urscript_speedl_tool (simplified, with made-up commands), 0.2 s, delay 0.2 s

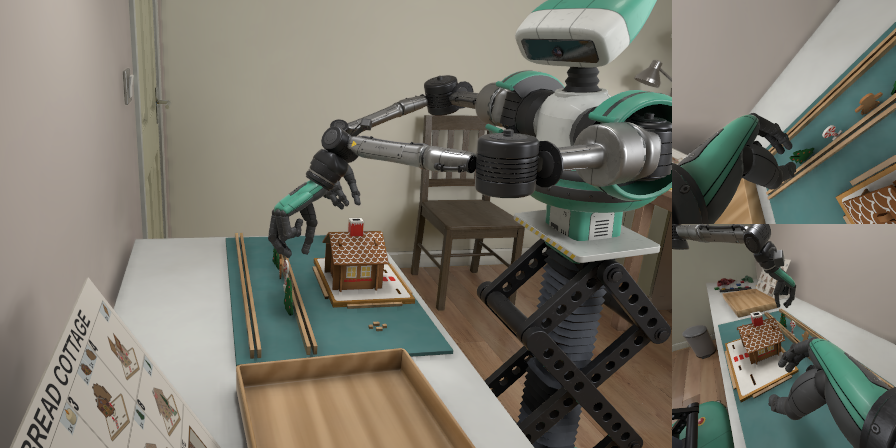R 54 427 1446, 43 79 -44, -59 -11 -80, 44, tips 15 17 124, 23 76 125, 6 76 125, -10 40 66, -22 40 59. L -58 432 1118, 13 98 -16, 98 -11 16, 19, tips 15 -30 124, 24 -64 125, 6 -64 125, -10 -40 66, -21 -39 60. Base. Camera 1387, 1 32 95, 100 -5 0

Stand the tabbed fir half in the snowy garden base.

right: speedl(in_tool([0.000, 0.000, 0.000, 0.00, 0.00, 0.00]), a=5)
right: rq_move(139)
right: set_thumb([0.000, 0.000, 0.000])
right: set_index([0.000, 0.000, 0.000])
right: set_middle([0.000, 0.000, 0.000])
right: set_ring([0.000, 0.000, 0.000])
right: set_little([0.000, 0.000, 0.000])
left: speedl(in_tool([-0.006, -0.023, 0.043, 0.10, -0.04, -0.27]), a=5)
left: rq_move(205)
left: set_thumb([0.000, 0.000, 0.000])
left: set_index([0.000, 0.000, 0.000])
left: set_middle([0.000, 0.000, 0.000])
left: set_ring([0.000, 0.000, 0.000])
left: set_little([0.000, 0.000, 0.000])
set_base([0.000, 0.000, 0.00])
